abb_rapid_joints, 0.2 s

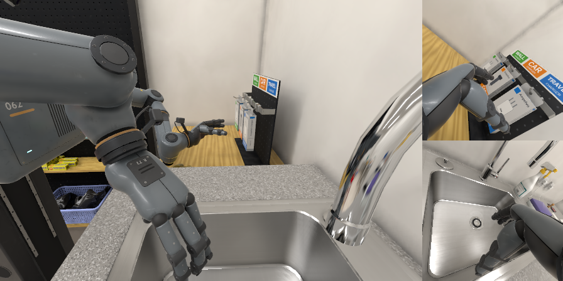R joints 110 89 -105 117 -108 75 -93, 521 -262 192, 0 0 -100, 82 -57 0, 96, tips 17 -13 122, 29 106 123, 6 107 125, -18 107 121. L joints 48 60 -82 112 -22 -108 -155, 602 257 179, 100 8 2, 8 -100 -1, 96, tips 17 10 123, 29 -103 124, 6 -104 125, -18 -104 121. Torso joints 596. Base. Camera 593 -466 440, -5 92 -40, 100 5 0
T_ROB_R: MoveAbsJ [110.4,89.0,-104.6,117.2,-107.5,74.8,-92.7], vmax, fine, tool0;
T_ROB_R: g_MoveTo 96.0;
T_ROB_R: Set_thumb [16.9,-12.7,121.9];
T_ROB_R: Set_index [29.1,106.0,123.5];
T_ROB_R: Set_middle [5.6,107.0,124.6];
T_ROB_R: Set_ring [-18.0,106.8,121.1];
T_ROB_L: MoveAbsJ [48.5,59.6,-81.8,111.9,-22.3,-108.4,-155.1], vmax, fine, tool0;
T_ROB_L: g_MoveTo 96.0;
T_ROB_L: Set_thumb [16.6,10.4,122.7];
T_ROB_L: Set_index [28.8,-103.4,124.3];
T_ROB_L: Set_middle [5.6,-103.8,124.7];
T_ROB_L: Set_ring [-17.7,-103.8,121.5];
Set_torso [595.7];
Set_base [0.0,0.0,0.0];

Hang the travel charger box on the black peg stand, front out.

T_ROB_L: MoveAbsJ [47.4,60.2,-82.3,114.3,-23.5,-110.5,-154.9], vmax, fine, tool0;
T_ROB_L: Set_thumb [16.7,11.1,122.6];
T_ROB_L: Set_index [29.1,-103.8,124.4];
T_ROB_L: Set_middle [5.6,-104.0,124.7];
T_ROB_L: Set_ring [-18.0,-104.0,121.4];
